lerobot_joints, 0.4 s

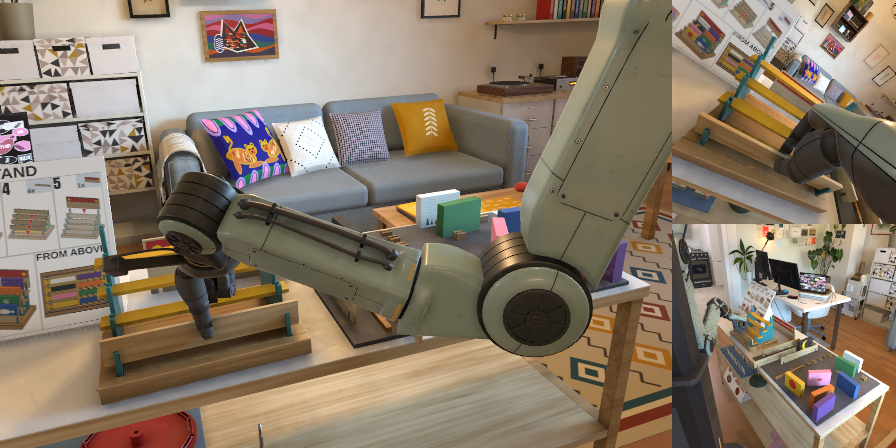R joints -2 12 97 -39 -88 60, 618 -109 77, 5 -10 -99, 43 -90 11, 0, tips 19 47 149, 22 66 151, 8 54 76, -13 51 67. Torso joints 674. Base. Camera 277 491 469, 21 -91 -35, -98 -22 -4
{"j1.pos": -1.9, "j2.pos": 11.8, "j3.pos": 96.9, "j4.pos": -38.8, "j5.pos": -88.2, "j6.pos": 60.4, "grip.pos": 0, "thumb_x.pos": 19.2, "thumb_y.pos": 46.6, "thumb_z.pos": 148.7, "index_x.pos": 21.8, "index_y.pos": 65.9, "index_z.pos": 150.6, "middle_x.pos": 7.9, "middle_y.pos": 54.2, "middle_z.pos": 76.0, "ring_x.pos": -13.4, "ring_y.pos": 51.4, "ring_z.pos": 67.0, "t1.pos": 673.6, "forward.pos": 0.0, "left.pos": 0.0, "turn_left.pos": 0.0}

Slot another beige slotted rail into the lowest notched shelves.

{"j1.pos": -1.9, "j2.pos": 11.8, "j3.pos": 96.0, "j4.pos": -38.8, "j5.pos": -87.4, "j6.pos": 61.0, "grip.pos": 0, "thumb_x.pos": 21.2, "thumb_y.pos": 60.3, "thumb_z.pos": 144.2, "index_x.pos": 24.8, "index_y.pos": 51.9, "index_z.pos": 145.6, "middle_x.pos": 7.9, "middle_y.pos": 53.3, "middle_z.pos": 76.4, "ring_x.pos": -13.4, "ring_y.pos": 50.5, "ring_z.pos": 67.5, "t1.pos": 673.6, "forward.pos": 0.0, "left.pos": 0.0, "turn_left.pos": 0.0}
